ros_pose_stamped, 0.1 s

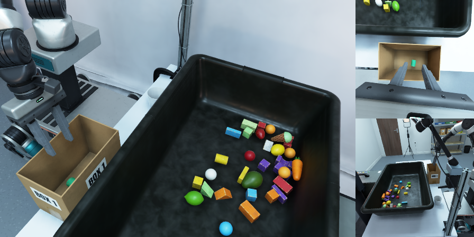R 376 -383 793, 21 -2 -98, -9 -100 1, 49. Camera 825 -665 1376, -26 64 -72, 90 43 6
pose: {position: {x: 0.3762, y: -0.3831, z: 0.7932}, orientation: {x: 0.993, y: -0.045, z: 0.106, w: 0.007}}
gripper: {position: 0.0494}

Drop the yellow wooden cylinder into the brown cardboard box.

pose: {position: {x: 0.4004, y: -0.3626, z: 0.8235}, orientation: {x: 0.993, y: -0.043, z: 0.106, w: 0.005}}
